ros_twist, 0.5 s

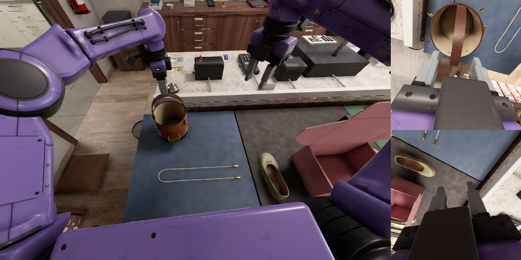R 465 -232 1269, 0 0 -100, 81 58 0, 40. L 610 78 1157, 0 0 -100, -100 -7 0, 60. Base. Head -6 56. Camera 121 -7 1530, 56 -6 -83, -10 -99 0

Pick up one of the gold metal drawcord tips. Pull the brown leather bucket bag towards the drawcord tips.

right_twist: {linear: {x: -0.076, y: 0.004, z: -0.240}, angular: {x: -0.01, y: 0.00, z: 1.52}}
right_gripper: {position: 0.040}
left_twist: {linear: {x: 0.000, y: 0.000, z: 0.000}, angular: {x: 0.00, y: 0.00, z: 0.00}}
left_gripper: {position: 0.060}
cmd_vel: {linear: {x: 0.000, y: 0.000}, angular: {z: 0.000}}
head: {pan: 0.00, tilt: 0.00}
